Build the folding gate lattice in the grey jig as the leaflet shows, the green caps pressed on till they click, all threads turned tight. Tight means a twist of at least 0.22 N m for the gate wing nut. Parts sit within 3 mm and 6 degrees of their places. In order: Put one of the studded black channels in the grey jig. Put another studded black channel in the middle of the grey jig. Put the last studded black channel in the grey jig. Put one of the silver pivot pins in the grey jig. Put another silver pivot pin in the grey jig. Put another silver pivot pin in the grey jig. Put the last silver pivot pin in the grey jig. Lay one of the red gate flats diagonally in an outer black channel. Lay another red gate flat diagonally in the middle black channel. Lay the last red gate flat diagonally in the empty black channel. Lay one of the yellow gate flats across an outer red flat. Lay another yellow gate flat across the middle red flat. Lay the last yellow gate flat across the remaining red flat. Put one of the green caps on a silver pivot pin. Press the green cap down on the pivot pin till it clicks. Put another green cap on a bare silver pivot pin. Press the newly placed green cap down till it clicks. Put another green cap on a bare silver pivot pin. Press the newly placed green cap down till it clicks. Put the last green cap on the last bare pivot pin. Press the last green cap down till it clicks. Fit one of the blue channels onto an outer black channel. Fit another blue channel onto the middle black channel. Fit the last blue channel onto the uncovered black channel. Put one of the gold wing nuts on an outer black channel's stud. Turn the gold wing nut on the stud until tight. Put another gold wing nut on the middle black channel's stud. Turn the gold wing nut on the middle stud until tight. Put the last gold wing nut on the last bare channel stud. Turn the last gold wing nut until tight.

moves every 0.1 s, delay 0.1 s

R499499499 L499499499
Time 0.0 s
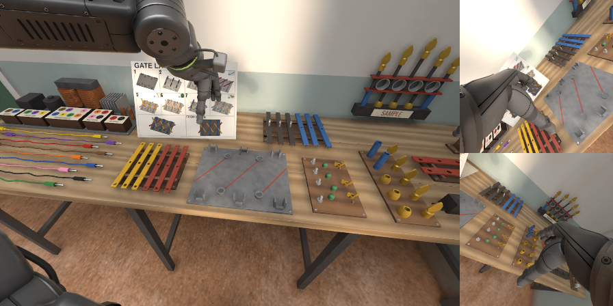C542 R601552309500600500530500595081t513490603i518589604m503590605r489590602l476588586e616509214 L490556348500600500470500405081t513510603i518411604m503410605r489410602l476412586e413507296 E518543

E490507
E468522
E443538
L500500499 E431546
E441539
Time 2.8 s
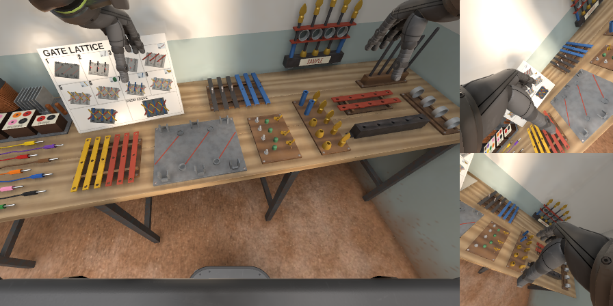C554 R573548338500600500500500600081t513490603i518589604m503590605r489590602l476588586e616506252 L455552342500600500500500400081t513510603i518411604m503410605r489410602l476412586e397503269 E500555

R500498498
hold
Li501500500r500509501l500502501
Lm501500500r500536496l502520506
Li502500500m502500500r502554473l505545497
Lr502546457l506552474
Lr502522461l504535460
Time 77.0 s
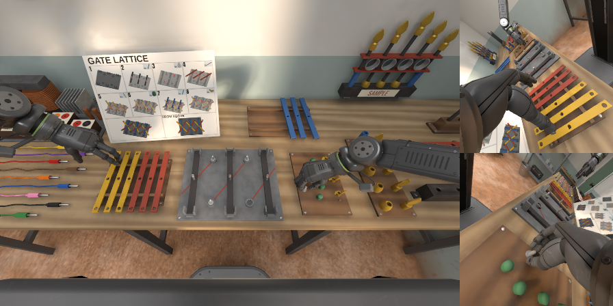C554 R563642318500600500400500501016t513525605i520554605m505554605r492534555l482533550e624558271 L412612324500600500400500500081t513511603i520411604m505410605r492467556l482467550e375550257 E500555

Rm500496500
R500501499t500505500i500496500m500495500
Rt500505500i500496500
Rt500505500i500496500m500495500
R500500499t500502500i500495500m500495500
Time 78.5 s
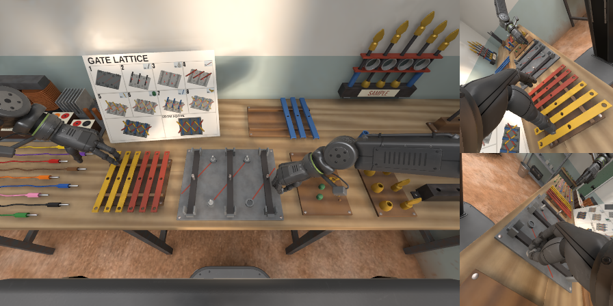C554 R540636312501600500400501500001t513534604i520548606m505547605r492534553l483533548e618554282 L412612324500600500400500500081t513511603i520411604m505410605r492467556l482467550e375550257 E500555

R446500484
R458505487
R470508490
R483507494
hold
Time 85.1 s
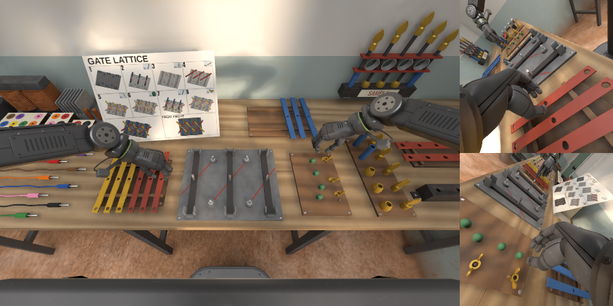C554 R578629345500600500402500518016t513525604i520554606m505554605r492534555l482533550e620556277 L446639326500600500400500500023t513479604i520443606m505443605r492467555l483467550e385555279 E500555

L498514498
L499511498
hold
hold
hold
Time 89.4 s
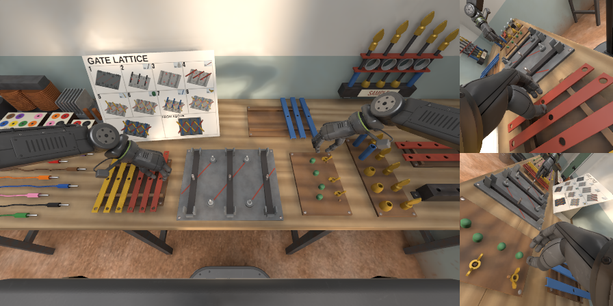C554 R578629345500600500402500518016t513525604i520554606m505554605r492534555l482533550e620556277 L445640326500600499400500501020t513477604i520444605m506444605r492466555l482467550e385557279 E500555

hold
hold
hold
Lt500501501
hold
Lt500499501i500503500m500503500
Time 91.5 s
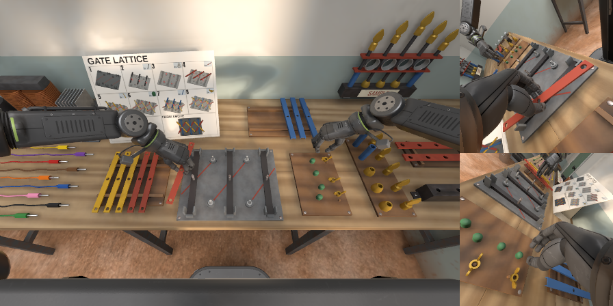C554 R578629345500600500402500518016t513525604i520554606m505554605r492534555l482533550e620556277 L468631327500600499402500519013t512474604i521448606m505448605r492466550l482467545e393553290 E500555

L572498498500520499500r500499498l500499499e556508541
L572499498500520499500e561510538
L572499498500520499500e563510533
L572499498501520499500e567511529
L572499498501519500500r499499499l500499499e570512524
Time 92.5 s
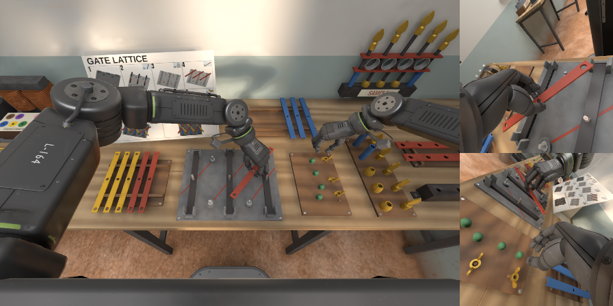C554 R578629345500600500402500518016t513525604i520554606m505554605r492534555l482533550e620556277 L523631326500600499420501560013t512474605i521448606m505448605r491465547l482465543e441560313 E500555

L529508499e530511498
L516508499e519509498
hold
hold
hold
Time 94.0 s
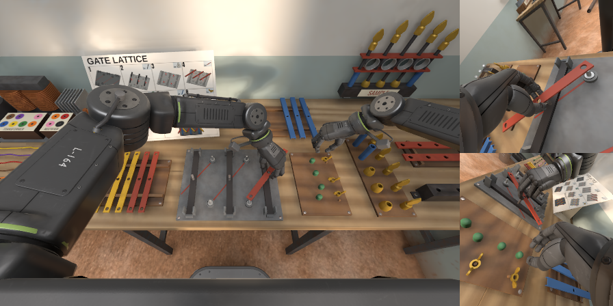C554 R578629345500600500402500518016t513525604i520554606m505554605r492534555l482533550e620556277 L532634326500600500420500560013t512474605i521448606m505448605r491465547l482465543e453563313 E500555

L496502495
L497503496
L498505498
L499507498
L499509499
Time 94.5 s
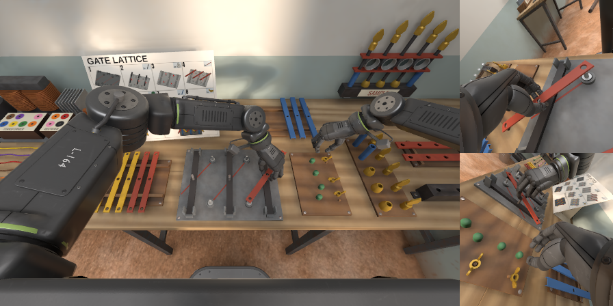C554 R578629345500600500402500518016t513525604i520554606m505554605r492534555l482533550e620556277 L532636325499600499419500559013t512474605i521448606m505448605r491465547l482465543e452564313 E500555

L499511499
L499511499
L499511499
hold
L499504498
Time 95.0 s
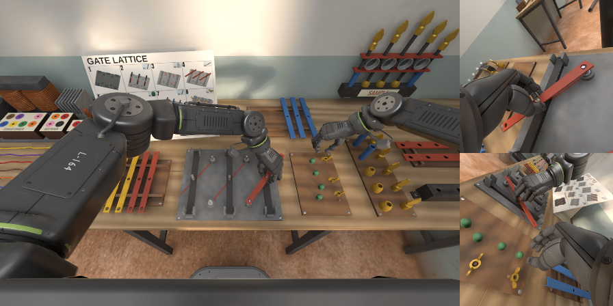C554 R578629345500600500402500518016t513525604i520554606m505554605r492534555l482533550e620556277 L532640325499600499419500559013t512474605i521448606m505448605r491465547l482465543e453567313 E500555

hold
hold
L499499499
hold
L499500499t502489497i498506498m500505498r500499500
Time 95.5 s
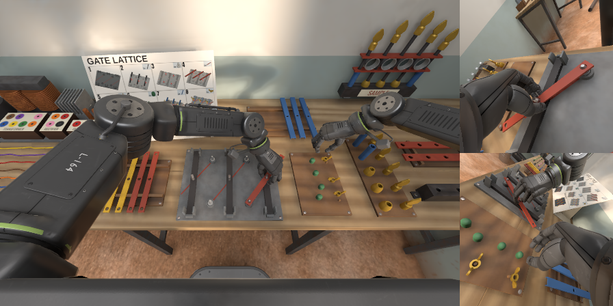C554 R578629345500600500402500518016t513525604i520554606m505554605r492534555l482533550e620556277 L532641325499600499419500559013t512474605i521448606m505448605r491465547l482465543e453568312 E500555

L499501499t501496499i499502499m500502499r500499500
L499502499t500501500i500499500m500499500r500501500
L499502499t500501500i501499500m500498500r500501500
Lt500502500i501498500m500498500
Lt500502500i500497500m500497500
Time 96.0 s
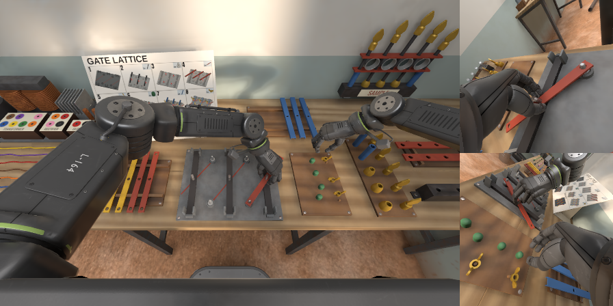C554 R578629345500600500402500518016t513525604i520554606m505554605r492534555l482533550e620556277 L532642325499600499419500559016t513475605i520447606m505446605r491465547l482465543e453568312 E500555

L499498499t500504500i500495500m500497500
L497487499m500498500
L493477499500499500500i500496500e490483504
L476473499500497500500i500499500r500502502l501502502e473477505
L458478499500494500500t500499500i499501500r500501505l500501504e457477503
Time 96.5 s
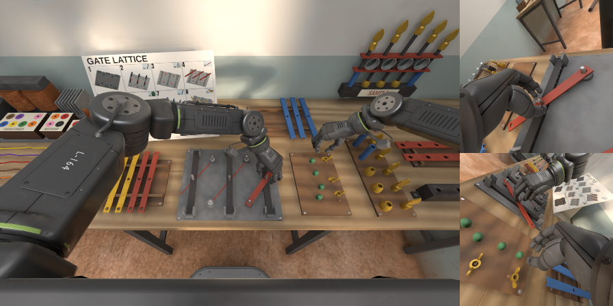C554 R578629345500600500402500518016t513525604i520554606m505554605r492534555l482533550e619556277 L531638325499600499419500558024t512479605i521441605m506443605r491465547l482465543e452566313 E500555

L442485499500490500500e441480498
L433492499500487500500r500500503l500500502e435483493
L430496499500485500500r500500502l500500501e433487487
L429498499500485500500r500500502l500500501e434488482
L429499498500484500500e436491477
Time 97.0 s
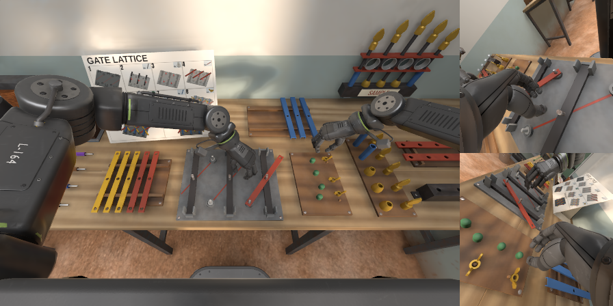C554 R578628345500600500402500518016t513525604i520554606m505554605r492534555l482533550e620556277 L508633325499600499411500546023t513478605i520443605m506443605r492466552l482467547e431558312 E500555

L429500498500484500500r500500502l500500501e437491472
L429500499500484500500r500500502l501500501e440492468
L429500498500484500500l501500501e444492465
L429500499500484500500l500500501e449494463
L429500499500484500500l500500501
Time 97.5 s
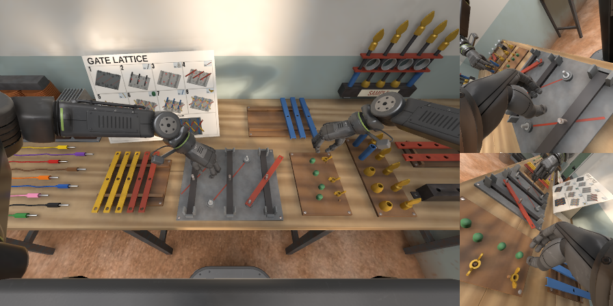C554 R578629345500600500402500518016t513525604i520554606m505554605r492534555l482533550e620556277 L481633325500600500403500525023t513478605i520443605m506443605r492466555l482467548e406554301 E500555

L429499499500484500500l500500501
L429499499500485500500
L430500499500487501500e464501455
L432501498500489501500e470500458
L439503498e478500466
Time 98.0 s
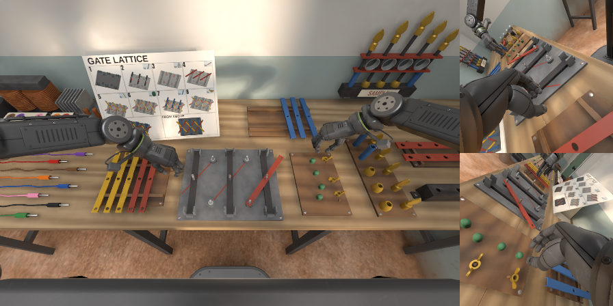C554 R578629345500600500402500518016t513525604i520554606m505554605r492534555l482533550e620556277 L454633326500600500400500505023t513478605i520443605m506443605r492466555l482467549e388553284 E500555

L448506499
R500499499 L463512499
L477516499
L489514499
hold
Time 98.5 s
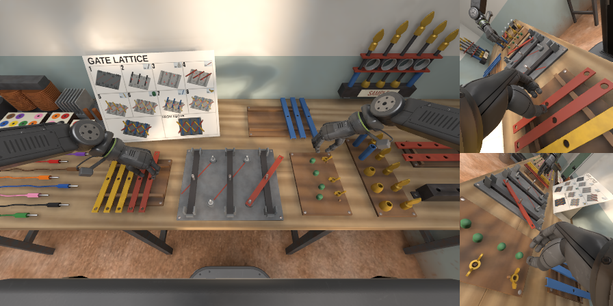C554 R578629345500600500402500518016t513525604i520554606m505554605r492534555l482533550e620556278 L437637326500600500400500501023t513478605i520443605m506443605r492466555l482467549e382555274 E500555

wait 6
L501499499
hold
hold
hold
L501503499
L502507499499499499500
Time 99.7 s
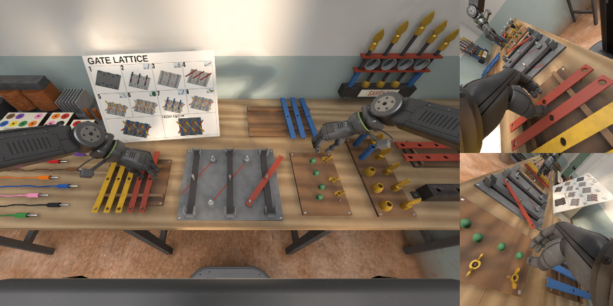C554 R578629345500600500402500518016t513525604i520554606m505554605r492534555l482533550e620556277 L436639326500600500400500501023t513478605i520443605m506443605r492466555l482467549e382556274 E500555

L502511498
L501513498
L500510499
hold
L500502499
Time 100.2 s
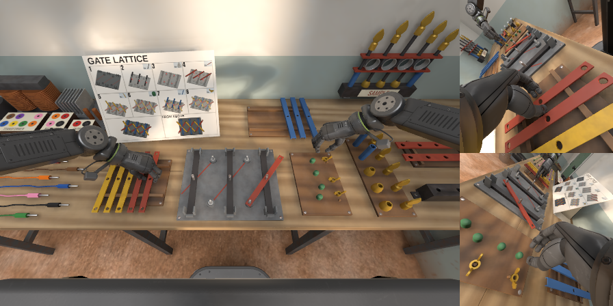C554 R578629345500600500402500518016t513525604i520554606m505554605r492534555l482533550e620556277 L437642325500600499400500500023t513478605i520443605m506443605r492466555l482467549e383557275 E500555

hold
hold
L500500500501501500500t500496500i500503500m500503500l500501501
L500500502t500494500i500506500m500505500
L500499502501501501500t500494500
Lt500499500i500506500m500505500
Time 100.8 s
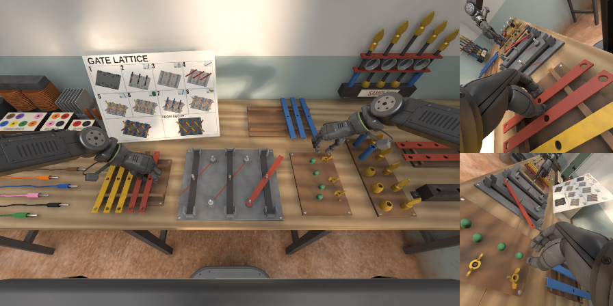C554 R578629345500600500402500518016t513525604i520554606m505554605r492534555l482533550e620556277 L437643326501600500400501501018t513476605i520445606m506445605r492466555l482467550e383558276 E500555

Lt500496499i500502499m500501499
L500497499t501491497i500504498m500503498r500500499l501499499
L501487499t501484495i499505498m499504498r500500497l501500498
L505474499500501500500t501484495i499507498m499506498e498487499
L521467499500506500500l501500498
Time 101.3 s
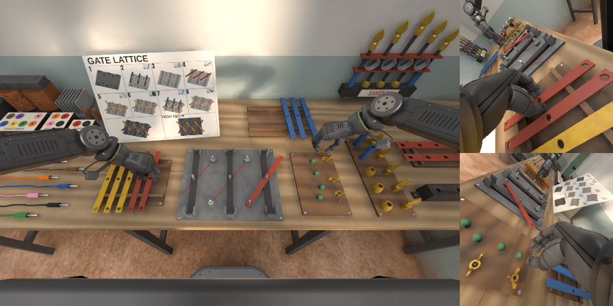C554 R578629345500600500402500518016t513525604i520554606m505554605r492534555l482533550e620556277 L437642326500600500400500501014t513474605i520447605m506447605r492466554l482467549e383557276 E500555

L538466499500513500500t501487496m500507497r500500498l501500498
L554475499500519500500t502487496r500500498
L564485499500523500500r500500498l500500498e530496542
L568493499500525500500e539499549
L571497498500525500500r500500498l500500498e547502551
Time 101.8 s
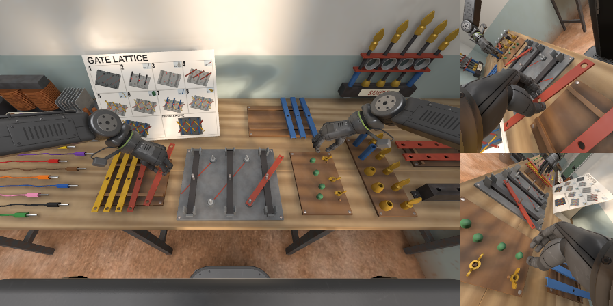C554 R578628345500600500402500518016t513525604i520554606m505554605r492534555l482533550e620556278 L449632326499600500401499515013t513473604i520447606m505447605r492466551l483467547e387553283 E500555

L571499497500526500500e550505548
L571499497500525499500e556507546
L571499497500524499500r500499498l500499499e558508541
L570498498500521499500e560508536
L565500498500515500500e558509530
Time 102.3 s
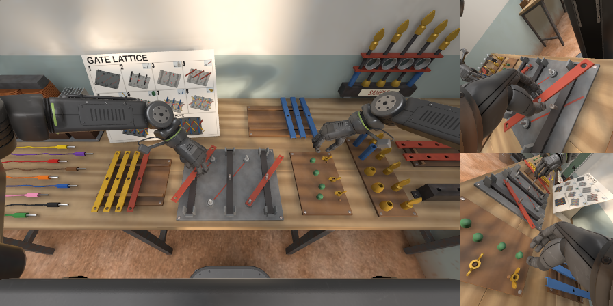C554 R578628345500600500402500518016t513525604i520554606m505554605r492534555l482533550e620556277 L479631326499600500413499550013t513473605i520447606m506447605r492466549l482467545e406554301 E500555

L558502498e550509522
L544506498r500499499l500499499e539509515
L531508498e527509509
L517507498e517506505
hold
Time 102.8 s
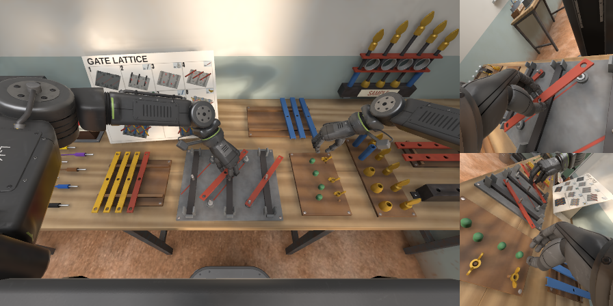C554 R578629345500600500402500518016t513525604i520554606m505554605r492534555l482533550e620556277 L500633325499600499421499561013t513473605i520447606m506447605r492465547l482466543e425557310 E500555

L502501499
hold
hold
hold
hold
hold
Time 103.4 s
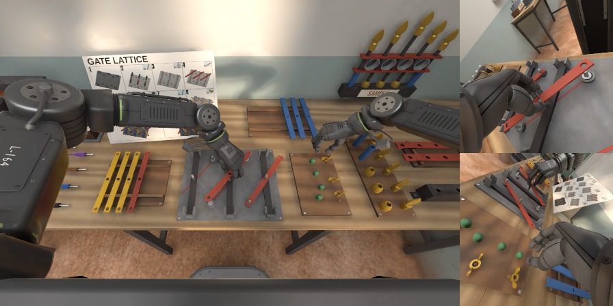C554 R578629345500600500402500518016t513525604i520554606m505554605r492534555l482533550e620556277 L502635325499600500421499561013t513473605i520447606m506447605r492465547l482465543e427558311 E500555

L498499499
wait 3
L499501499501499499500
L499503499501498499500
L499506498
L499508498
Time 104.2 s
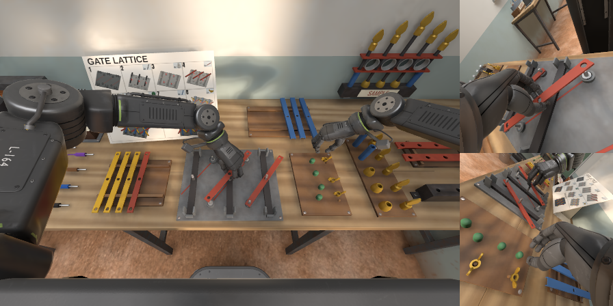C554 R578629345500600500402500518016t513525604i520554606m505554605r492534555l482533550e620556277 L502635325500600500420500560013t513473605i520447606m506447605r492465547l482465543e426559311 E500555

L499510499
L499511499
L499511499
L499511499
hold
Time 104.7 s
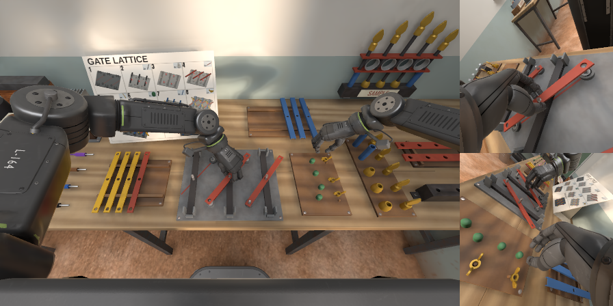C554 R578629345500600500402500518016t513525604i520554606m505554605r492534555l482533550e620556277 L502639325500600500420500560013t513473605i520447606m506447605r492465547l482465543e427561310 E500555

hold
L499501499
hold
Li498508497r499499500
hold
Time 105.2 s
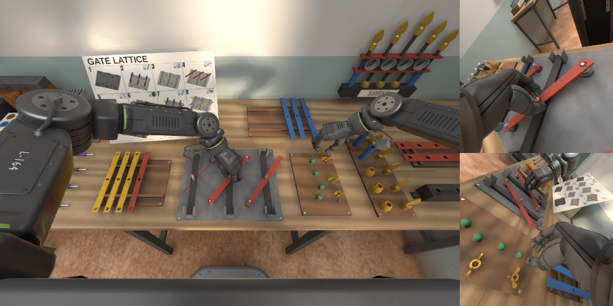C554 R578629345500600500402500518016t513525604i520554606m505554605r492534555l482533550e620556277 L502641325500600500420500560013t513473605i520447606m506447605r492465547l482465543e427563310 E500555

Lt501490497i499506498m500504498
L499501499t500496499i500502499m500501499r501500500
L499502499t500501500i501499500m500499500r501501500
L499502499t500501500i500498500m500499500
L499501499t500502500i500498500m500498500
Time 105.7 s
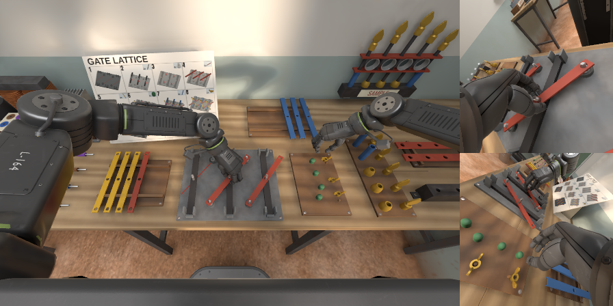C554 R578629345500600500402500518016t513525604i520554606m505554605r492534555l482533550e620556277 L502642325500600500420500560015t513474605i520447605m506446605r492464547l482465543e427563310 E500555

Lt500503500i500497500m500497500
L499498499t500504500i500497500r500501502l500501502
L497487499r500501505l500501504
L492476499500499500500r499500504l500502504e489483499
L477470499500495500500r499500503l500500502e474477494
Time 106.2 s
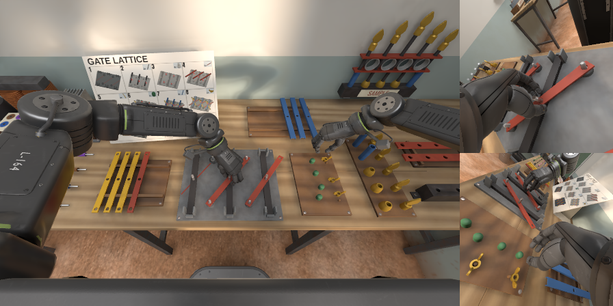C554 R578629345500600500402500518016t513525604i520554606m505554605r492534555l482533550e620556277 L502641325500600500420500560022t513478605i520443605m506443605r492466549l482466545e427563310 E500555

L459471498500490500500l501501502e458475486
L443479498500485500500r500500502l501501502e446481477
L433489498500482499500e442487470
L429495498499481499500r500500502
L428498498499480500500r500500502l500500501
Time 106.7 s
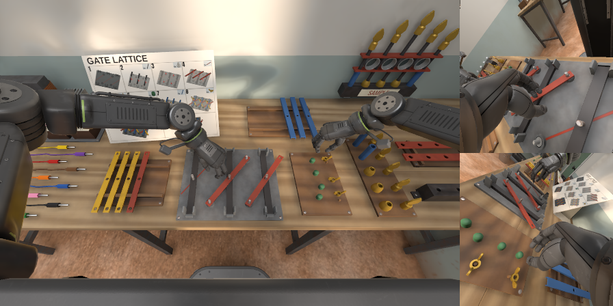C554 R578628345500600500402500518016t513525604i520554606m505554605r492534555l482533550e620556277 L489632326500600501414499550023t513479605i520443605m506443605r492466553l482468548e411554304 E500555

L428499498499480500500
L428500498500480500500e453498454
L428500498500480500500l500499501e458498453
L428500498500480500500e463496453
L428500498499480501500
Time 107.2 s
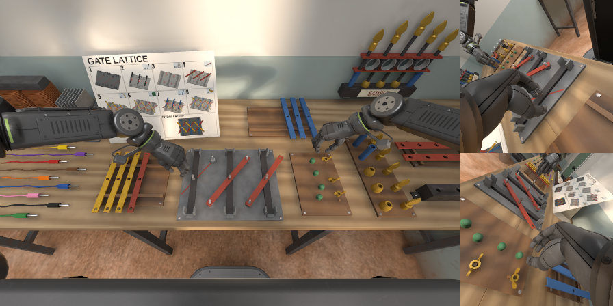C554 R578629345500600500402500518016t513525604i520554606m505554605r492534555l482533550e620556277 L459632326501600501403501523023t513479605i520443605m506443605r492466555l482468550e390553287 E500555

L431501499500482501500
L438507498499487501500
L448513498
L464518499
L479520500
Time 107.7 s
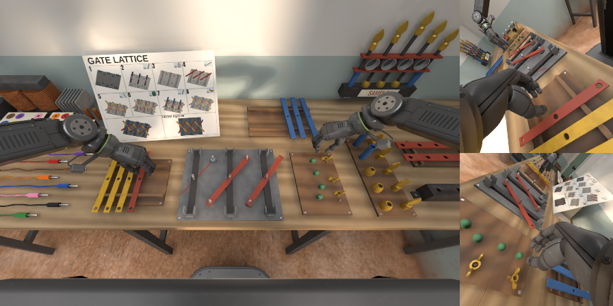C554 R578628345500600500402500518016t513525604i520554606m505554605r492534555l482533550e620556278 L435632326500600500400500502023t513479605i520443605m506443605r492466555l482467550e380553271 E500555

L490516500
hold
hold
hold
hold
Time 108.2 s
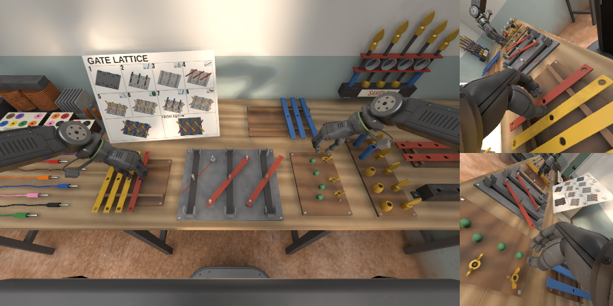C554 R578628345500600500402500518016t513525604i520554606m505554605r492534555l482533550e620556277 L428639326500600500400500501023t513479605i520443605m506443605r492466555l482467550e380556271 E500555

hold
hold
L501499499
L502499499
hold
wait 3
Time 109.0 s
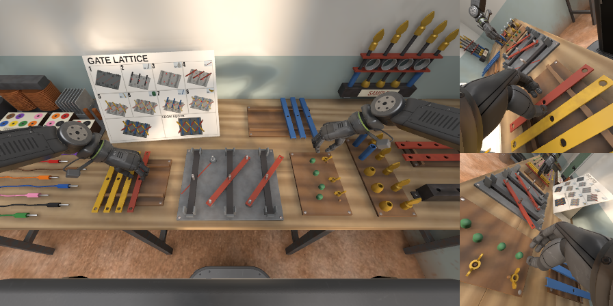C554 R578628345500600500402500518016t513525604i520554606m505554605r492534555l482533550e620556277 L428639326500600500400500501023t513479605i520443605m506443605r492466555l482467550e380556271 E500555

L500503498
L500507498
L501511498
L501512499e504502508
L501510499
hold
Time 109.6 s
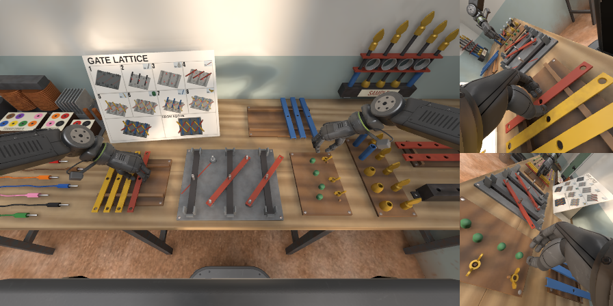C554 R578628345500600500402500518016t513525604i520554606m505554605r492534555l482533550e620556277 L428642325500600500400500501023t513479605i520443605m506443605r492466555l482467550e381557272 E500555

hold
hold
hold
L499499501t500495500i500505500m500505500
L499499503500500499500
Lt500495500i500505500
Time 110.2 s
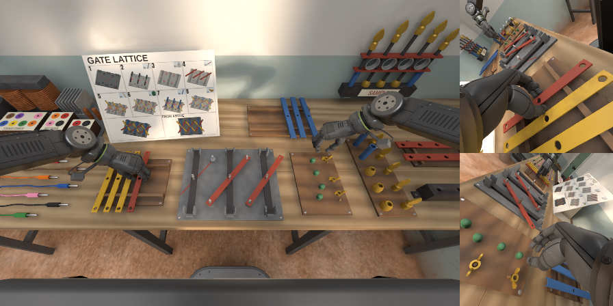C554 R578628345500600500402500518016t513525604i520554606m505554605r492534555l482533550e620556277 L428643325500600500400500501022t513478605i520443605m506444605r492466555l482467550e381556273 E500555

L500499501t500495500i500505500m500505500
Lt500497499i500502500m499501500
L501498499t501491497i499504498m499503498r500500499l500500498
L506489499500501500500t501486495i499505497m499505497r500500497
L514480499500503500500t501486495i499506497m500506497l501500498
L526477499500509500500t501487496i499507498l501500498
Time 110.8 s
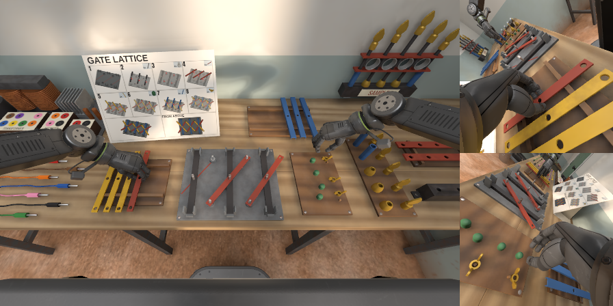C554 R578628345500600500402500518016t513525604i520554606m505554605r492534555l482533550e620556277 L428643326501600500400501501014t513474605i520447605m505447605r492466555l482467549e381556273 E500555

L536479499500517500500r500500498
L543484499500523500500r500500498l501500498
L546489499500525500500r500500498l500500498e523496536
L548491499500526500500
L548493498500526500500r500500498l500500498
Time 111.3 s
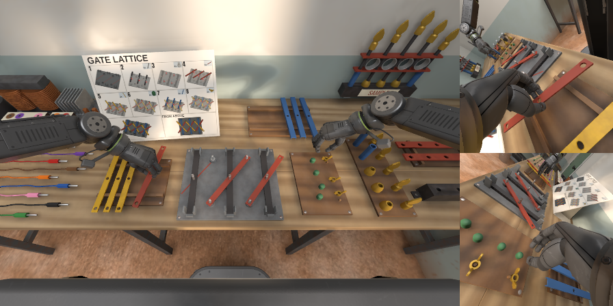C554 R578628345500600500402500518016t513525604i520554606m505554605r492534555l482533550e620556277 L440635326501600500402501519013t513474604i520447605m506447605r492466551l483467547e385554280 E500555

L549492499500527500500
L548493498500526500500
L549494498500521500500r500499498l500499499e535501534
L548496499500515500500e533500529
L541500498500509500500e530501524
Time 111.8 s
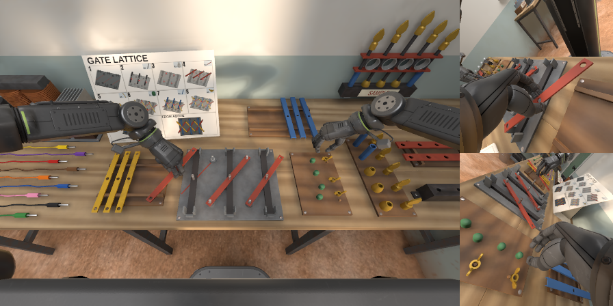C554 R578628345500600500402500518016t513525604i520554606m505554605r492534555l482533550e620556277 L460633326500600499416500554013t513474604i520448605m506447605r492466549l482467544e397554294 E500555

L531504499
L518505498
L509504499r499499499l500499499
L503501499501500499500
hold
